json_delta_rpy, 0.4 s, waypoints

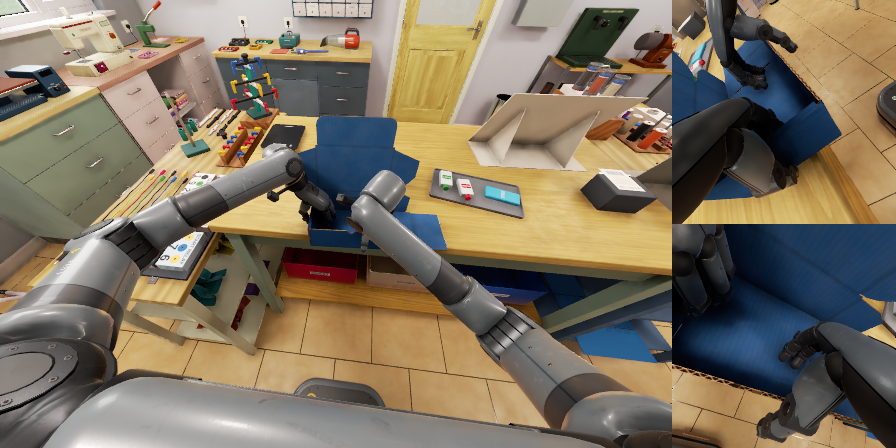R 521 -38 31, -31 8 -95, 93 -18 -32, 73, tips 17 -1 123, 27 87 124, 6 89 124, -16 85 121. L 566 128 31, -1 15 -99, -4 99 15, 33, tips 17 -32 122, 27 -80 124, 6 -83 124, -15 -79 121. Base. Head 7 50. Camera 121 8 563, 64 7 -77, 11 -99 0

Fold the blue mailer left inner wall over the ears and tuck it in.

{"right": {"position": {"x": 3.4, "y": 0.4, "z": -2.2}, "thumb": {"thumb_x": 0.1, "thumb_y": 2.7, "thumb_z": 0.3}, "index": {"index_x": 0.0, "index_y": 3.4, "index_z": 0.6}, "middle": {"middle_x": 0.0, "middle_y": 0.6, "middle_z": 0.4}, "ring": {"ring_x": 0.2, "ring_y": -1.1, "ring_z": 0.0}}, "left": {"position": {"x": 3.6, "y": 0.4, "z": -2.5}, "rotation": {"roll": 0.0, "pitch": 0.2, "yaw": 0.0}, "grip": 0.31, "thumb": {"thumb_x": 0.1, "thumb_y": -2.3, "thumb_z": 0.1}, "index": {"index_x": 0.0, "index_y": 2.6, "index_z": 0.0}, "middle": {"middle_x": 0.0, "middle_y": 1.3, "middle_z": 0.0}, "ring": {"ring_x": 0.0, "ring_y": 1.2, "ring_z": 0.0}}}
